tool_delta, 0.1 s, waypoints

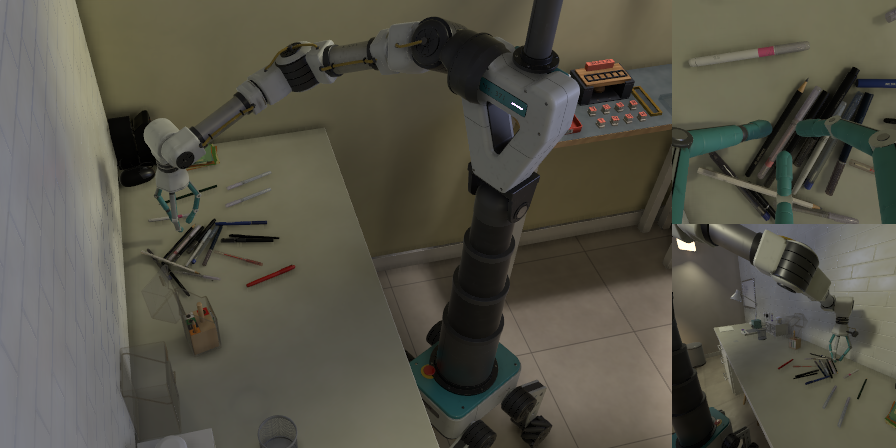R -406 1492 1432, 0 100 0, 89 0 -45, 26, tips 0 -20 200, 17 10 200, -17 10 199. Base. Camera 1554, 0 72 69, 100 0 0

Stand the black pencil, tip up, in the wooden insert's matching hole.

R519500516500500499500i501500500m500500500 B500501500
